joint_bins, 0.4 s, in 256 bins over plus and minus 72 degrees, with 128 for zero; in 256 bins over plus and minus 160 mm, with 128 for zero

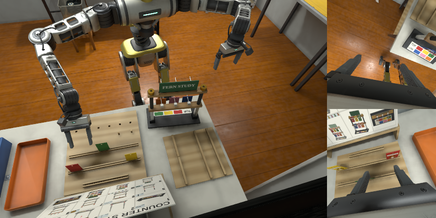R joints 86 76 -103 88 65 -39 38, 543 -488 135, 62 -12 -78, -19 -98 0, 68. L joints 90 57 -77 101 -88 103 -136, 444 278 254, 0 0 -100, 0 -100 0, 110. Torso joints 440. Base. Camera 980 -308 898, -51 24 -83, 39 92 3

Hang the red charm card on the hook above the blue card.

120 115 131 92 161 137 89 158 128 128 128 128 128 128 128 255 128 128 128 128
